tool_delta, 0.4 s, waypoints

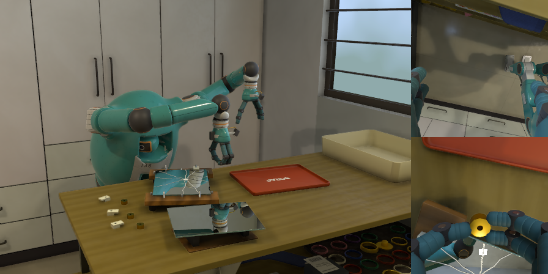R 57 549 1672, 0 100 -1, 53 -1 -85, 16, tips 0 -18 129, 12 16 131, -12 14 130. L 210 469 2117, 0 100 1, -79 0 -61, 126, tips 0 75 145, 12 -74 147, -12 -74 147. Base. Camera 640, 0 26 97, 100 0 0

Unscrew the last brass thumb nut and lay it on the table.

R509517515500500534485t500505498i500493496m500497499 L500500500
